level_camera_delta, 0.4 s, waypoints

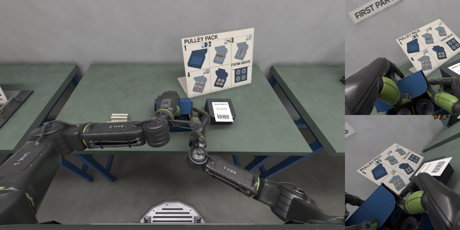R 85 486 413, -45 15 88, 88 -10 47, 0, tips 17 40 124, 16 54 126, 6 45 63, -10 43 56, -22 42 51. L 22 429 390, 27 81 51, 3 53 -85, 25, tips 15 -18 125, 15 -73 126, 6 -43 74, -10 -40 66, -22 -39 60. Base. Head 0 52. Camera 580, 0 78 62, 100 0 0

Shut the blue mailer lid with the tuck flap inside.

R500501498500499500506t499487500i499513499m500500501r500499501l501499502 L499501501500500500496t499495500i500501500m500500500r500500499l500500499
